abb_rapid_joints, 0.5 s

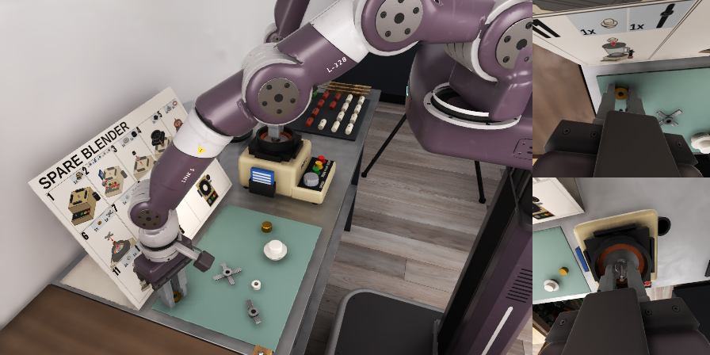R joints -21 48 22 89 -1 20 22, 446 -39 155, 1 0 -100, 0 -100 0, 22. L joints 27 78 34 30 0 39 -42, 494 406 17, -1 0 -100, -27 -96 1, 22. Torso joints 827. Base. Camera 156 784 632, 29 -76 -58, -93 -35 -1
T_ROB_R: MoveAbsJ [-21.3,47.9,21.8,89.3,-0.8,20.2,22.0], vmax, fine, tool0;
T_ROB_R: g_MoveTo 22.3;
T_ROB_L: MoveAbsJ [26.5,77.8,33.9,29.9,0.0,38.9,-42.1], vmax, fine, tool0;
T_ROB_L: g_MoveTo 21.8;
Set_torso [826.7];
Set_base [0.0,0.0,0.0];

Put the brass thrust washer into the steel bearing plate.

T_ROB_R: MoveAbsJ [-18.2,37.8,22.7,97.8,-0.1,20.6,21.3], vmax, fine, tool0;
T_ROB_L: MoveAbsJ [21.0,61.2,44.7,41.0,0.0,33.4,-35.5], vmax, fine, tool0;
T_ROB_L: g_MoveTo 0.0;
Set_base [0.0,0.1,0.0];
